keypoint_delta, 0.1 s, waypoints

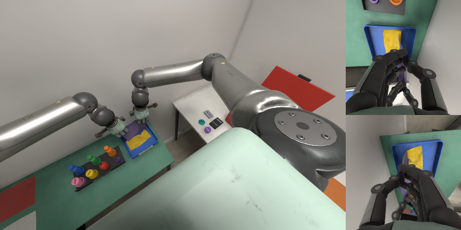R -192 624 402, -22 97 10, 54 20 -82, 0, tips 0 -8 145, 23 -1 145, 0 8 149, -23 -4 145. L -282 628 334, -1 97 23, -58 -20 79, 0, tips 0 8 145, 23 -1 145, 0 -9 148, -23 0 145. Base. Camera 808, 0 82 57, 100 0 0

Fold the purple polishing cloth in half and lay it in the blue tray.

R501506498498499505502501498t500510495i500500500m500489496r500500500 L501507499498499501498499501t500491496i500500500m500509497r500499500 B500501500
